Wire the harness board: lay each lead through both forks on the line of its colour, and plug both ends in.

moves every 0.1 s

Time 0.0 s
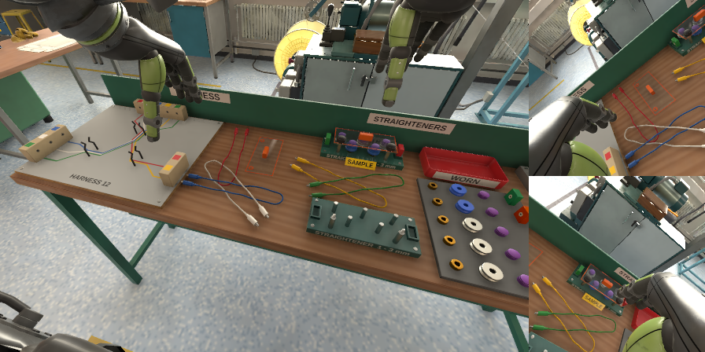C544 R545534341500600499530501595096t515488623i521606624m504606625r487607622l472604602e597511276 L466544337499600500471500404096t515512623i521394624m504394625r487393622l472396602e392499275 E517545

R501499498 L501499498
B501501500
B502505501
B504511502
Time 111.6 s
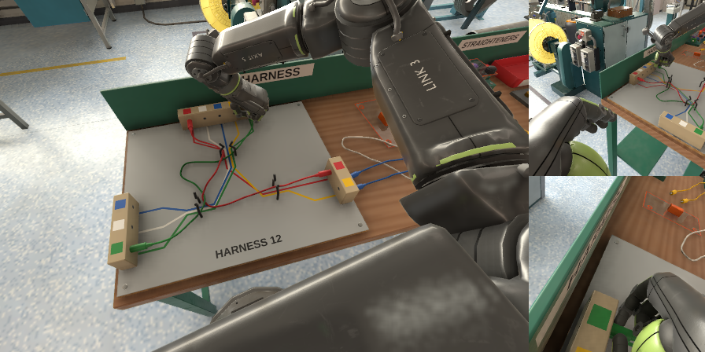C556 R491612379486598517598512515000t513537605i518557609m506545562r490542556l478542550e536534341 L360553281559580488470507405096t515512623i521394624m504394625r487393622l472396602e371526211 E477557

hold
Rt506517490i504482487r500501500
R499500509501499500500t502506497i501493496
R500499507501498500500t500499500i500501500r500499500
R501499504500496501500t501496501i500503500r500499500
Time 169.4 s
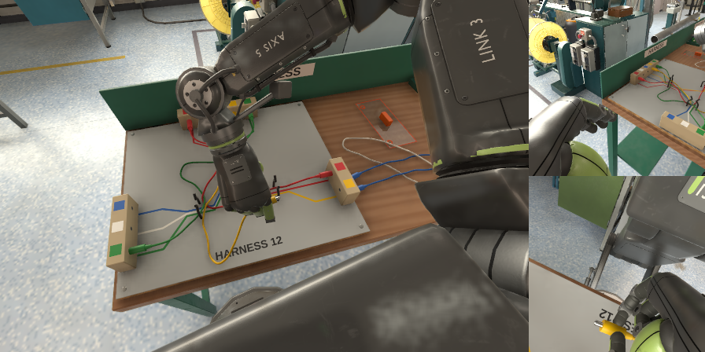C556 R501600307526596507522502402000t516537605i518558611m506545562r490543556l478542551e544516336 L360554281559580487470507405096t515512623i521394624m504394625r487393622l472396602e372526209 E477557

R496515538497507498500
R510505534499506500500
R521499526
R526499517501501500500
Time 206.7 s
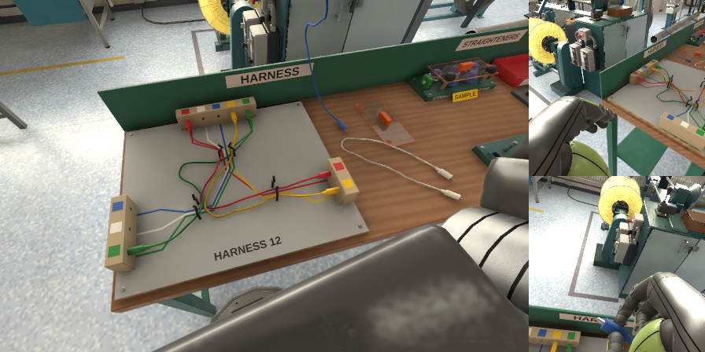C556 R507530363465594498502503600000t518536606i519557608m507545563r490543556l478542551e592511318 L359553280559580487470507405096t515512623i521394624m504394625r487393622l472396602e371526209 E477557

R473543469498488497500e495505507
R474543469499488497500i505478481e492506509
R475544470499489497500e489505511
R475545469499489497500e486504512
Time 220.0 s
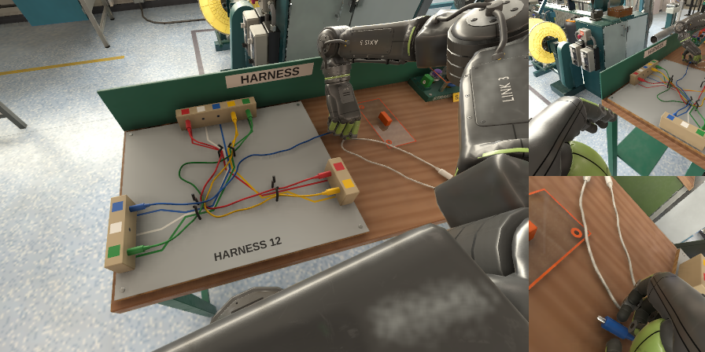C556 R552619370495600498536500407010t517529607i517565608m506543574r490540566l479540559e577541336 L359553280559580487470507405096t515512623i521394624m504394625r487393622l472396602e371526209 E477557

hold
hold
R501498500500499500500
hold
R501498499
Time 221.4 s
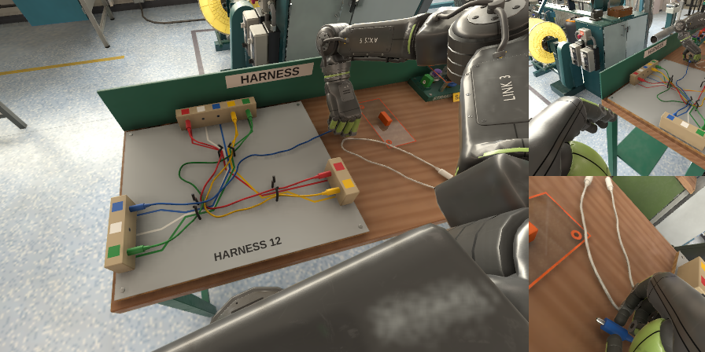C556 R551617370495600498539500408002t518533607i519558609m506543574r490540566l479540559e577540336 L359553280559580487470507405096t515512623i521394624m504394625r487393622l472396602e371526209 E477557

R498477499501488499500t501507495i502492495m500500498r500500498l500500499
R494473499501482498500t502517489i503485489m500500497r500500497l500500497
R489474498502476497500t503523486i504480486m500500497
R484478497503470497500t503520488m500500497r500500497
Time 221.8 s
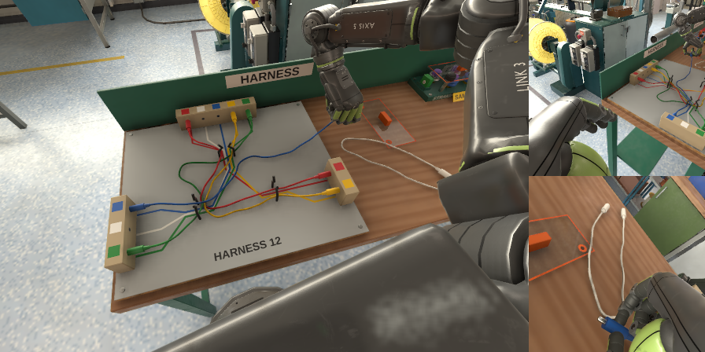C556 R548607369499600500566501424000t518536604i519557607m506543571r490540563l479540556e576534336 L359553280559580487470507405096t515512623i521394624m504394625r487393622l472396602e371526209 E477557

R480483497504467497500t503521488i504479486m500500497r500500497l501501498
R479487497504466496500m500500497l501501498
R479488497504465497500m500500497r500500497l501501498e488484500
R479488497504465498500i505479484m500500497l500500498
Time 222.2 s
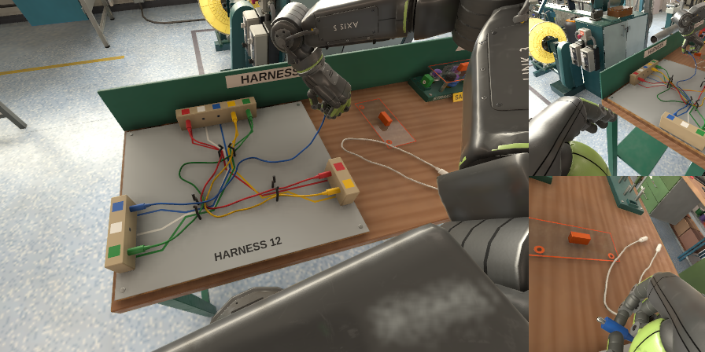C556 R540602369502600505592500462000t518536605i519557608m506543568r490540560l479541554e571527336 L359553280559580487470507405096t515512623i521394624m504394625r487393622l472396602e372526209 E477557

R479489497505466499500m500500497r500501497l500500498
R480489497505466500500
R479489497505465500500m500501497r500501498l500501498
R478490496505465501500
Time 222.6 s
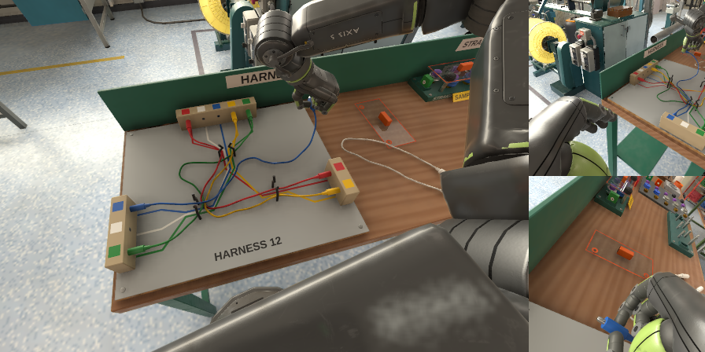C556 R530597368498599512599500514000t518536605i519557608m506544565r490541558l479541552e571522335 L359553280559580487470507405096t515512623i521394624m504394625r487393622l472396602e372526209 E477557

R473492491504467501500
R467495486504468502500m500501499r499501499e495490498
R460499479504468502500
R454502473503470502500
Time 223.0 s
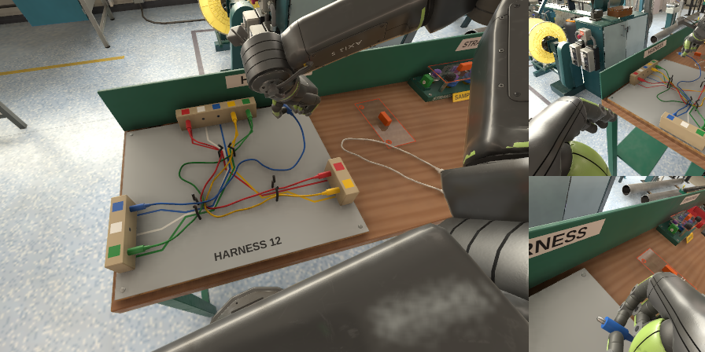C556 R511595361488598515576499565000t518536605i519557608m506545563r490542556l478542551e568518334 L359553280559580487470507405096t515512623i521394624m504394625r487393622l472396602e371526209 E477557

R452504469502477503500r500502499
R453505466502486503500
R454505463501498503500e445498504
R457505462501508502500e437502501
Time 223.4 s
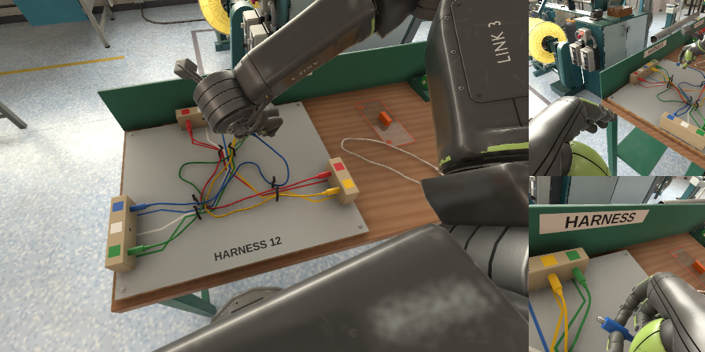C556 R490598346482597516566500575000t518536605i519557608m506545563r490543556l478542551e550518336 L359553280559580487470507405096t515512623i521394624m504394625r487393622l472396602e371526209 E477557

R463505465501517502500e438508498
R470506472500523502500
R479505484500527501500
R487505497500527500500
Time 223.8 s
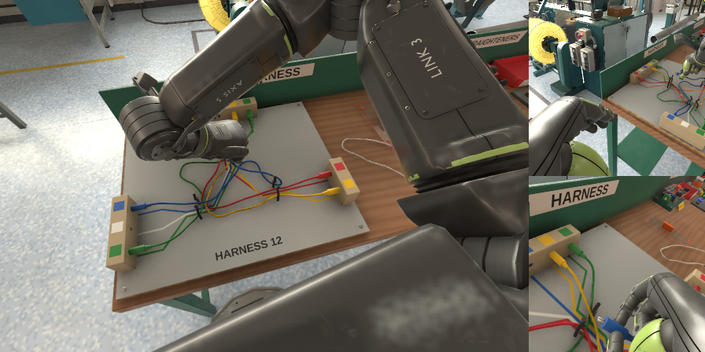C556 R478600337488597523588500547000t518536605i519557608m506545563r490543556l478542551e527523335 L360554281559580487470507405096t515512623i521394624m504394625r487393622l472396602e372526209 E477557

R493505511500523501500
R497505521500517501500
R498505527500510501500
R498505529500504500500
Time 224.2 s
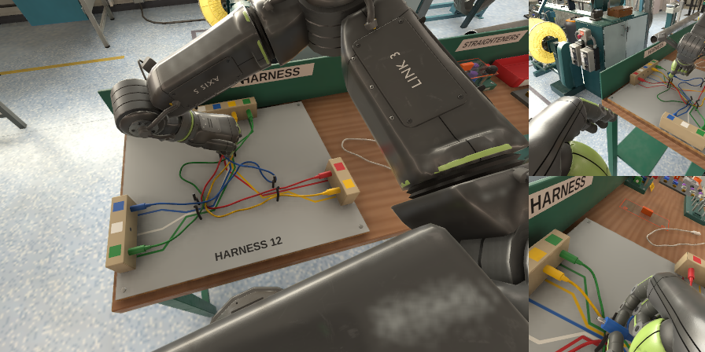C556 R476603345493597525596500527000t518536605i519557608m506545563r490543556l478542551e522528335 L360553281559580487470507405096t515512623i521394624m504394625r487393622l472396602e372526209 E477557

R498505527500501500500
R497506523
R496506519
R497506516
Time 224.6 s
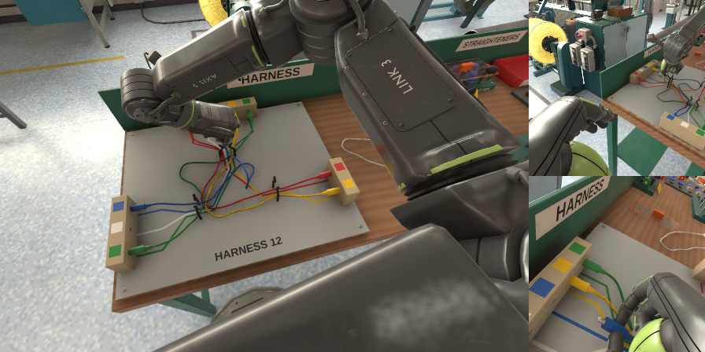C556 R474606357493597525597500526000t518536605i519557608m506545563r490543556l478542551e521531335 L360553280559580487470507405096t515512623i521394624m504394625r487393622l472396602e372526209 E477557

R498507514
R499508513
R500507512498500500500
R500506511496500501500
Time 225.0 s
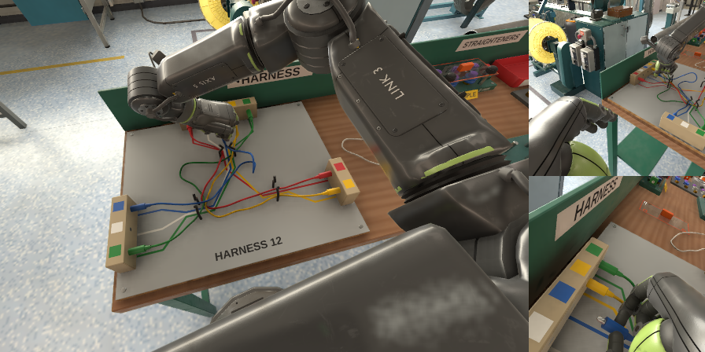C556 R473610362493597522596500526000t518536605i519557608m506545563r490543556l478542551e520534335 L360554280559580487470507405096t515512623i521394624m504394625r487393622l472396602e372526209 E477557

R501504510493500501500t503520488i506478483
R502501508491500500500
R502499505491500500500
R501498503492500501500
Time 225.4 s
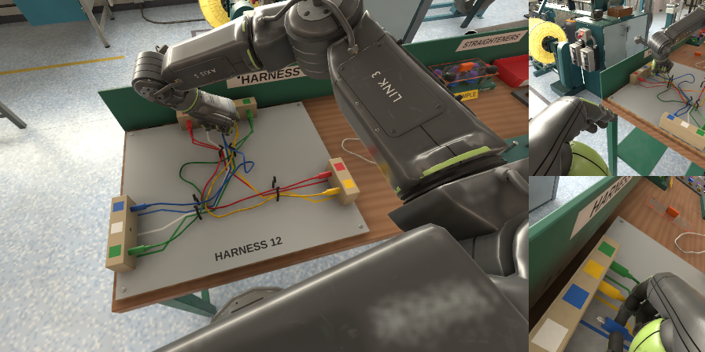C556 R473611365493599510596504526000t518536605i519557608m506545563r490543556l478542551e520536336 L360553280559580487470507405096t515512623i521394624m504394625r487393622l472396602e372526209 E477557

R501498501495500501500
hold
hold
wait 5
R501499502499500500500
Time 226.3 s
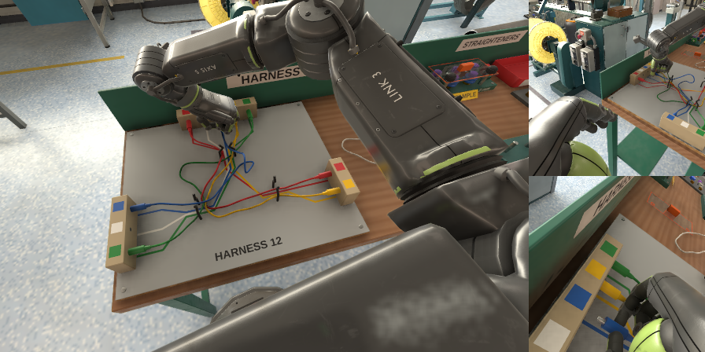C556 R473611365492599507596506526000t519536605i519557608m506545563r490543556l478542551e521537336 L360553280559580487470507405096t515512623i521394624m504394625r487393622l472396602e372526209 E477557

R501501505498500499500
R501502507497500499500
R501501508497501499500
R500500508
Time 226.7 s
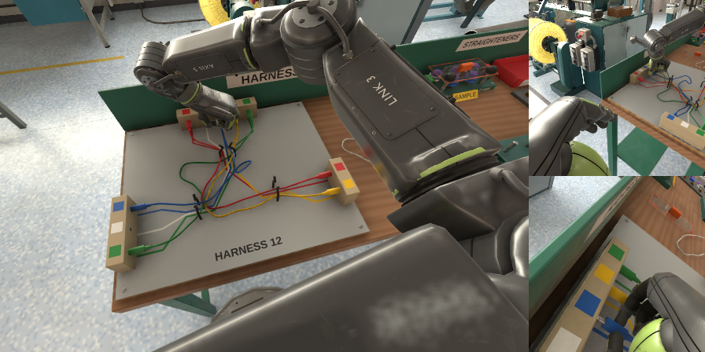C556 R473611368494600503597505525000t519536605i519557608m506545563r490543556l478542551e519539335 L360554280559580487470507405096t515512623i521394624m504394625r487393622l472396602e372526209 E477557

R499500508500502500500
R499501509500505501500
R499500510500507501500
R498500511501507500500
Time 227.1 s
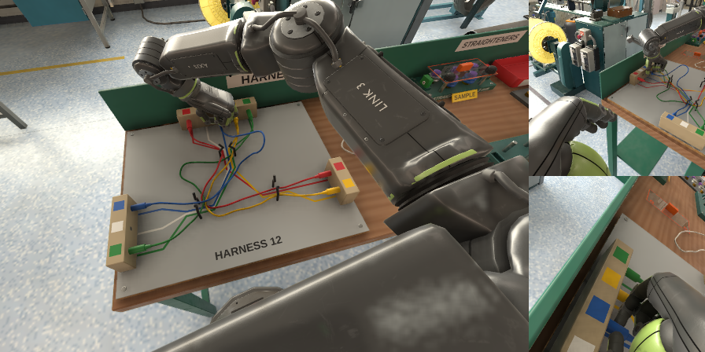C556 R472612371494600502598505519000t518536605i519557608m506545563r490543556l478542551e515541335 L360553281559580488470507405096t515512623i521394624m504394625r487393622l472396602e372526210 E477557

R498500512501507500500t503520489i505478482
R499500512501506501500t504521486i505479484
R499500512501504501500e493511497
R499500512e495508497
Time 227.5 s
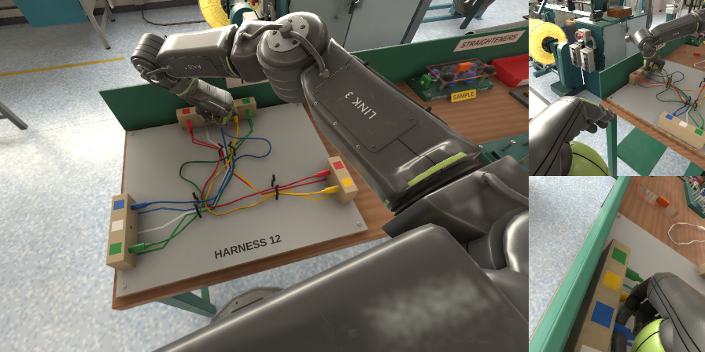C556 R471612374495600503599504510000t514537605i518557608m506545563r490543556l478542551e511545334 L360553281559580488470507405096t515512623i521394624m504394625r487393622l472396602e371526211 E477557

hold
hold
hold
R500500510500499501500t504511494i503487493
R500499509500498501500t501500500i500499500
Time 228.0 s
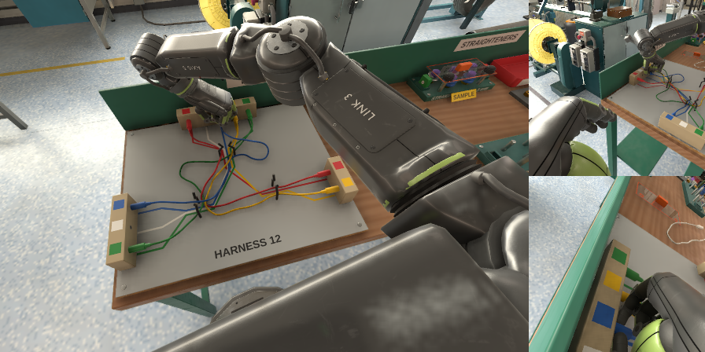C556 R471612374495600504599504510000t514538605i518558608m506545563r490543556l478542551e511545334 L360553281559580488470507405096t515512623i521394624m504394625r487393622l472396602e371526211 E477557

R501499507500497501500t500498500i500502500e505502502
R502499504500496501500t501495501i500503499e507499503
R503498498500495501500t501492502i499507499m500499503r500499502l500499501e509496504
R505494495500494501500t502493502i499507499m500499506r500496503l501497503
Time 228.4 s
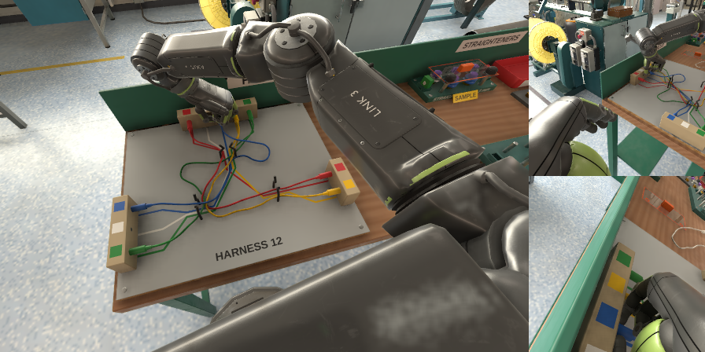C556 R471611373494600504599505515005t514533606i518560608m506545563r490543556l478541551e515544334 L360554281559580487470507405096t515512623i521394624m504394625r487393622l472396602e372526209 E477557

R510484491499494500500t502496500i499507499r500499505l500498505
R517474486499494500500t502499500i499506500m500500506r500499503
R525470481500492500500t502500500i500501500m500500506r500501505l500500503
R533472477500490498500i500498500e537470507
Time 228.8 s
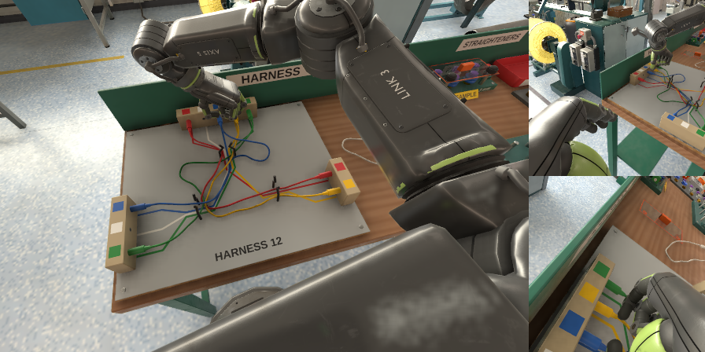C556 R476603368494600503597505523012t516529606i517568607m506544570r490541561l478539556e526536337 L360553280559580487470507405096t515512623i521394624m504394625r487393622l472396602e372526209 E477557

R540484473499489497500m500500503l501500502e536461501
R545499470499489497500r500500502e534463497
R544511471499489497500l501500502e532480499
R538518476499491497500l500500502
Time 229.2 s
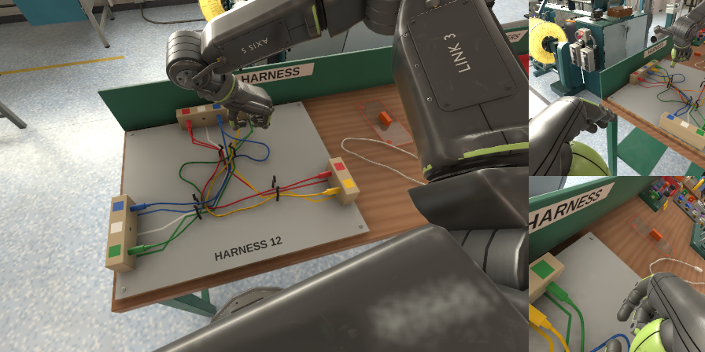C556 R493599356498600502592501539011t517529606i517566607m506544574r490541564l479539558e542522338 L360553280559580488470507405096t515512623i521394624m504394625r487393622l472396602e372526209 E477557

R526516483499494498500r500499501
R516511489499496499500
R508505495r500499501
R503501498
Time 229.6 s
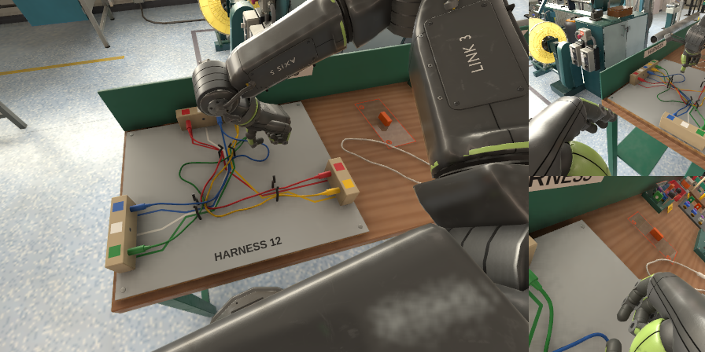C556 R503606350500600501588500547010t517529606i517565607m506544574r490540566l478539560e547524338 L359554280559580487470507405096t515512623i521394624m504394625r487393622l472396602e372526209 E477557

hold
hold
R501501500
R501504500
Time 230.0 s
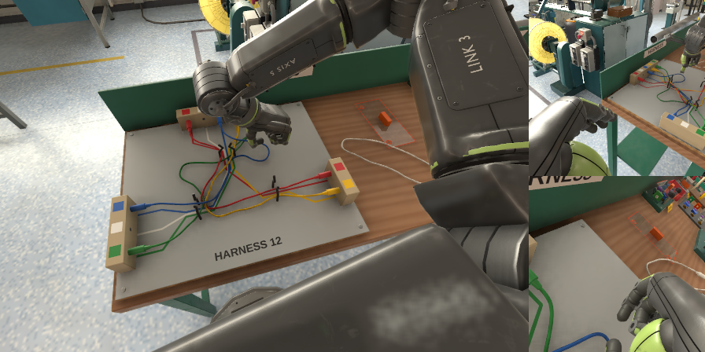C556 R503606350500600500588500547010t517529606i517565607m506544574r490540566l478539560e547524339 L360554280559580487470507405096t515512623i521394624m504394625r487393622l472396602e372526209 E477557

R501508499
R501511499
R500513500500500500500
R500513500
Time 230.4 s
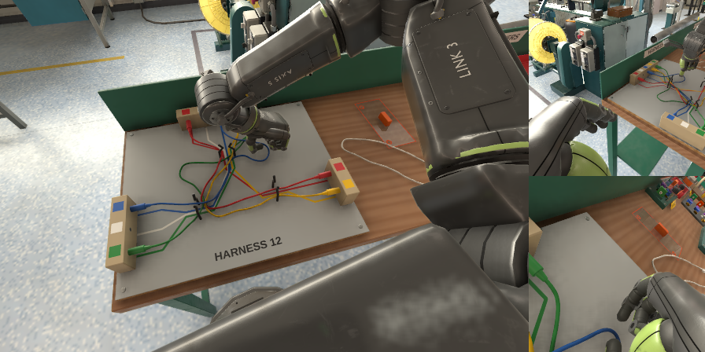C556 R503612350500600500588500547010t517529606i517565607m506544574r490540566l478539560e546527339 L360554280559580487470507405096t515512623i521394624m504394625r487393622l472396602e372526209 E477557

R501509499
R501505499
hold
hold
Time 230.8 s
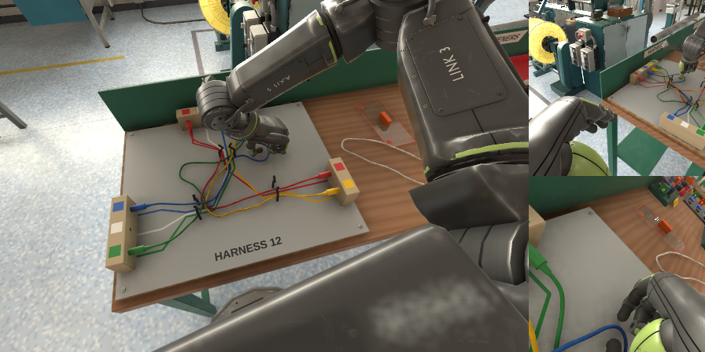C556 R503614350500600500588500547010t517529606i517565607m506544574r490540566l478539560e545529340 L360554280559580487470507405096t515512623i521394624m504394625r487393622l472396602e372526209 E477557

hold
Rt500505500i500496501
hold
Ri500495500
Ri501494500
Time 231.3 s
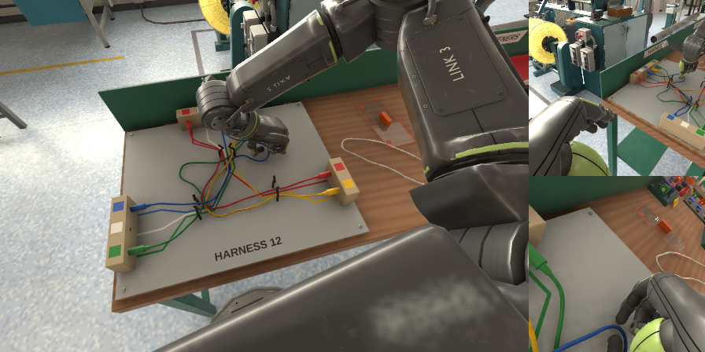C556 R503614350500600500588500547004t517534607i518561608m506544574r490540566l478539560e545529340 L360554280559580487470507405096t515512623i521394624m504394625r487393622l472396602e372526209 E477557

Ri501494500
Rt500497500i501495500
Rt500496500i500494500
Ri500494499
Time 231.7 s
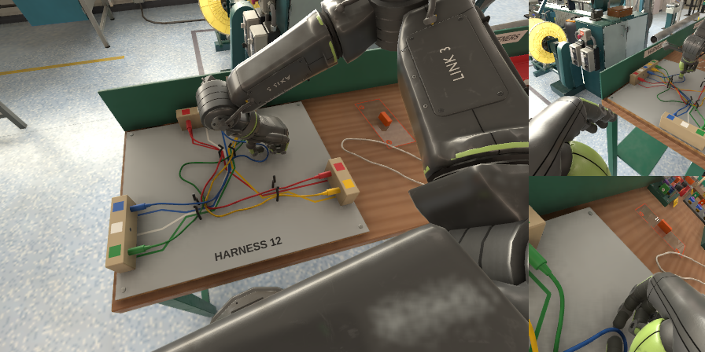C556 R503614350500600500588500547003t517531606i519554609m506544574r490540566l478539560e545529340 L360554280559580487470507405096t515512623i521394624m504394625r487393622l472396602e372526209 E477557

Ri500495499
Ri501495498
Rt500501500i500499500
Rt501504499i501498499m500500499r500500499l500500499
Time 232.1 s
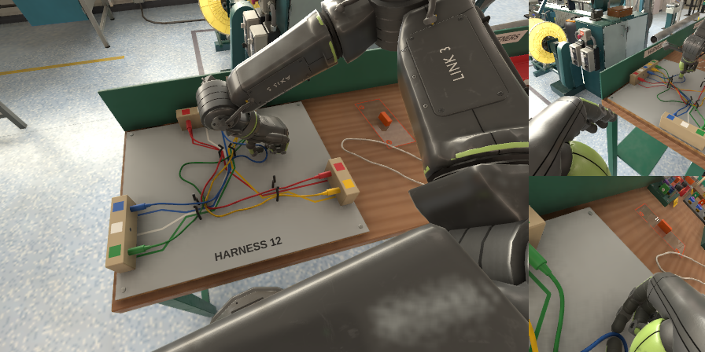C556 R503614350500600500588500547001t517531607i519550607m506544574r490540566l478539560e545529340 L360554280559580487470507405096t515512623i521394624m504394625r487393622l472396602e372526209 E477557

Rt500505500i500497499m500500501r499500500l501500500
Rt500505500r499500500
R501498500t500505500m500500501r500500501
R500495499499502500500t500506500
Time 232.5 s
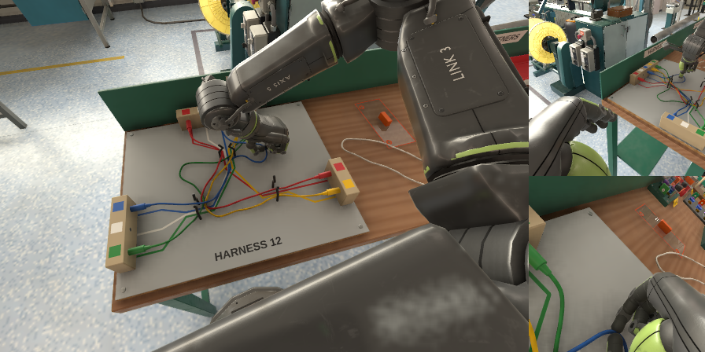C556 R503614350500600500589500546000t518535607i519550608m506544574r490540566l479539560e545529340 L360554280559580487470507405096t515512623i521394624m504394625r487393622l472396602e372526209 E477557

R498489498499505500500t500503499i500499499
R495483498500508500500t500504498i501496497m500500499r500500499
R492478497500511500500t501506496i502492495m500500497r500500497l500500498
R490475496500514500500t501509495i502491494
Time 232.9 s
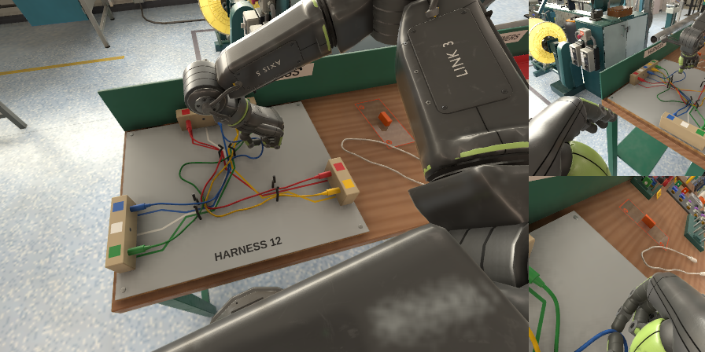C556 R499606349500600499594500534000t518536607i519550608m506544573r490540565l479539559e543526339 L360554280559580487470507405096t515512623i521394624m504394625r487393622l472396602e372526209 E477557

R488476494500517500500m500500497r500500497l501500497
R484479492500520500500i502491494m500500497r500500497e480492495
R481483490500523500500m500500497r500500497l501501497e473486491
R478486489500526500500m500500497r500500497e472491491
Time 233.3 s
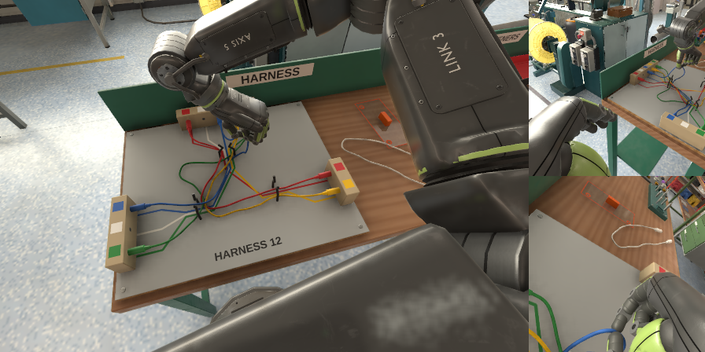C556 R493598346500600500600500507000t518536607i519550608m507544569r490540562l479539556e535521336 L360554280559580487470507405096t515512623i521394624m504394625r487393622l472396602e372526209 E477557

R476489488500529500500m500500497r500500497l500500498e474501494
R476492489499529501500m500500497r500501497l500500498
R475494491499529501500m500500497l500500498
R474497492500530500500m500500497r500501498l500501498
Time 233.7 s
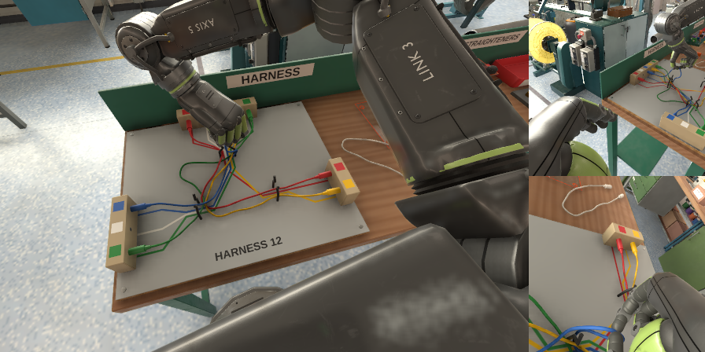C556 R480594341500600499591500458000t518536607i519550608m507544565r490541558l479540553e525523334 L360554281559580487470507405096t515512623i521394624m504394625r487393622l472396602e372526209 E477557

R473499493500530500500m500500497
R473502494500529501500m500501498r499501498l500501499
R475503495500526501500l500501499
R478504496500522501500r500501499
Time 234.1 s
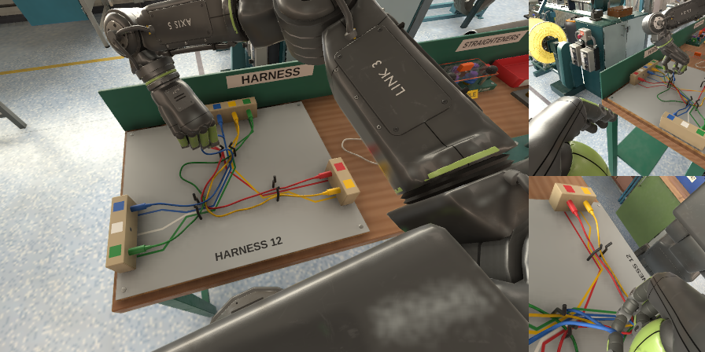C556 R469595339500600500569500427000t518536607i519550608m507545563r490541556l478541552e516529333 L360554280559580487470507405096t515512623i521394624m504394625r487393622l472396602e372526209 E477557

R483504497500517501500r500502499
R490503499500510501500e492514500
R496502499500505500500
hold
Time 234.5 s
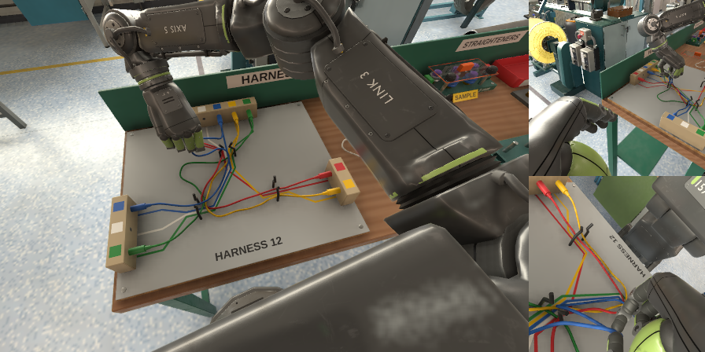C556 R463597339500600500554500416000t518536607i519550608m507545563r490543556l478541551e513534332 L360554280559580487470507405096t515512623i521394624m504394625r487393622l472396602e372526209 E477557

R501499499
R501499500500500501500
hold
R503499498500499500500
R505499496500497500500
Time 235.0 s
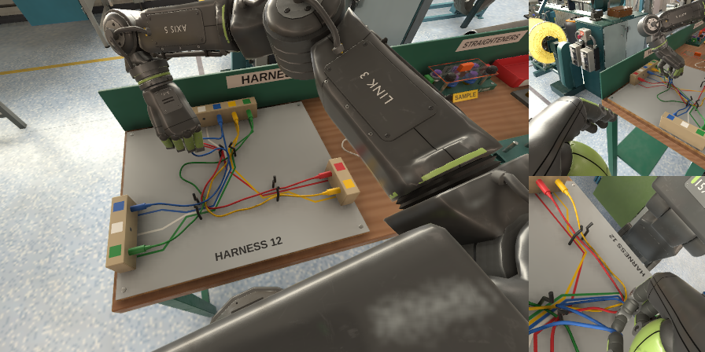C556 R463597339500600500554500416000t518536607i519550608m507545563r490543556l478541551e514534332 L360554280559580488470507405096t515512623i521394624m504394625r487393622l472396602e372526209 E477557

R508500493500494500500
R511501490500490501500
R514502489501487501500
R516503490501485500500
